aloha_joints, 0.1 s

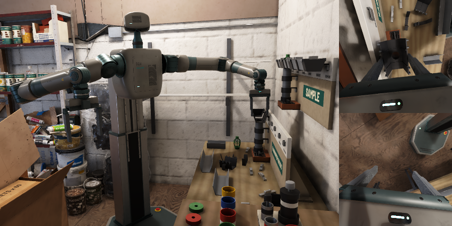R joints -30 73 36 132 82 -103 32, 336 -513 341, 0 0 -100, 0 100 0, 128. L joints 83 78 -95 91 -93 77 -41, 520 610 289, 2 2 -100, -81 -58 -3, 85. Torso joints 859. Base. Camera 1427 -993 640, -73 65 -18, 67 74 -3
[1.446, 1.364, -1.661, 1.589, -1.618, 1.343, -0.718, 0.66, -0.525, 1.279, 0.623, 2.298, 1.433, -1.796, 0.552, 1.00, 0.859, 0.000, 0.000, 0.000]

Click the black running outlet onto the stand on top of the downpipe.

[1.449, 1.366, -1.658, 1.600, -1.618, 1.361, -0.710, 0.74, -0.522, 1.284, 0.626, 2.298, 1.440, -1.799, 0.555, 1.00, 0.857, 0.000, 0.000, 0.000]
